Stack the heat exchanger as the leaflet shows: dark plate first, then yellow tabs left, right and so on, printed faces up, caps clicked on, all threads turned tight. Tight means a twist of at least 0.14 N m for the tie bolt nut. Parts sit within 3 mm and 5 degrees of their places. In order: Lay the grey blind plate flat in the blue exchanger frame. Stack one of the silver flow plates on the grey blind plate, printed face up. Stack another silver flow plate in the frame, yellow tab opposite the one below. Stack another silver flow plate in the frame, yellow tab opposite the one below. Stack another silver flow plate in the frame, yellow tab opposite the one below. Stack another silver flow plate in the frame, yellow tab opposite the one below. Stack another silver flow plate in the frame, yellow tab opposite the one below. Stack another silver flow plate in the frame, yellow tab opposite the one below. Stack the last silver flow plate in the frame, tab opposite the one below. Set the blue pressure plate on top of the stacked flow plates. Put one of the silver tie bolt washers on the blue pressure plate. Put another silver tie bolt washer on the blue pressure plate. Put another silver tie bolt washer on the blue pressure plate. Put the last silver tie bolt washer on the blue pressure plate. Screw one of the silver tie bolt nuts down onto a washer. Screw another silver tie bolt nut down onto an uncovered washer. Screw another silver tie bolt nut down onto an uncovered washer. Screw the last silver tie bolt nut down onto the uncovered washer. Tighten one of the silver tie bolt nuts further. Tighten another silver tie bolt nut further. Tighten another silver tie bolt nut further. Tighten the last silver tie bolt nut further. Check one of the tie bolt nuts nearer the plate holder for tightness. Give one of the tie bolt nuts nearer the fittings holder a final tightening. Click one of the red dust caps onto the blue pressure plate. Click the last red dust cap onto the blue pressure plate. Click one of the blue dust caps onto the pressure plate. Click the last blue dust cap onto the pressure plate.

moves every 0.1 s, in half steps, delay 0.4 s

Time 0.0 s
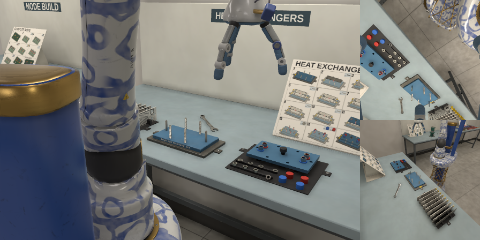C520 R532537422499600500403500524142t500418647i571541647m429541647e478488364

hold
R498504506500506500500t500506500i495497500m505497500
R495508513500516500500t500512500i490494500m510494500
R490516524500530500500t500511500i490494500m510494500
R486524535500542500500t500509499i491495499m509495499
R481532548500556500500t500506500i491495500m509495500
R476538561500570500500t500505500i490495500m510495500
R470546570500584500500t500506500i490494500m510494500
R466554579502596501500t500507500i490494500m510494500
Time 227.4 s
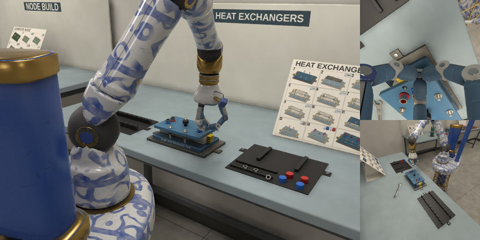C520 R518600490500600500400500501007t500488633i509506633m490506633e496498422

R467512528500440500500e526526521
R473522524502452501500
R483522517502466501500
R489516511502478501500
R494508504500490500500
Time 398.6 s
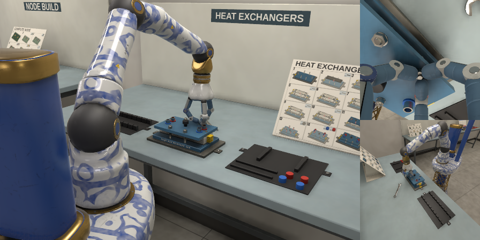C520 R516608523498600493594500466009t500488633i512504633m490508633e463512478

R500502500499532497500
R500502500499534497500t500513491i479496484m515482482
R500504500499534497500
R500504500499534497500
R500504500499534497500
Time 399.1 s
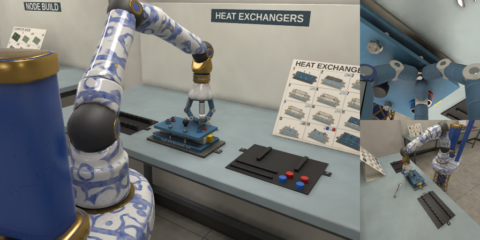C520 R516608523497600493586499449009t500488633i511505633m490508633e462513479

R500504500499534497500e487510510
R500504500500532500500
R500504500501532498500
R500504500499526497500
R500504500498518499500
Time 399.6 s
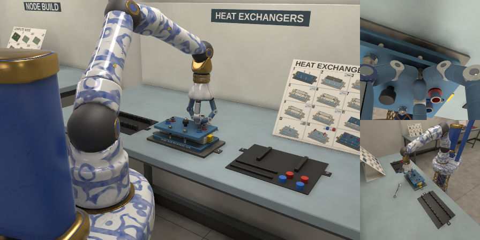C520 R516608523498600493567496426007t500489633i510507632m489506632e460514480

R500504500500512500500
R500504500500512500500i481493485m516485483
R500504500498512499500
R500504500498512499500
R500504500501512498500
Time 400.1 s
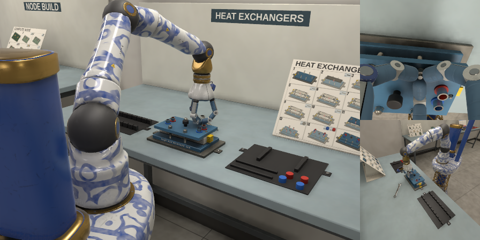C520 R516608523497600493549496413007t500489633i510507632m489506632e458515481

R500500500500496500500
hold
hold
hold
hold
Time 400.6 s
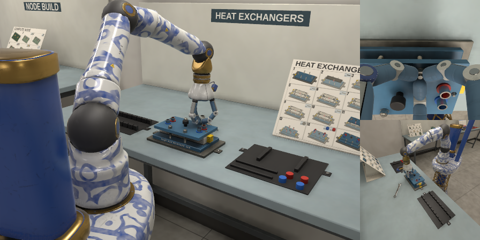C520 R516608523498600494542495409008t500489633i510507632m490506632e458516482

R500498500t500508495i488496492m511491490
R500496500t500501499i498499499m502498499
R500486500500494500500t500499500i501500500m499500500
R500476500501482503500t500498500i502501500m498501500
R497472501501468503500t500496500i503502500m497502500
R493472506501458503500i503501500m498502500
R485480511502444505500
R478490517502432505500
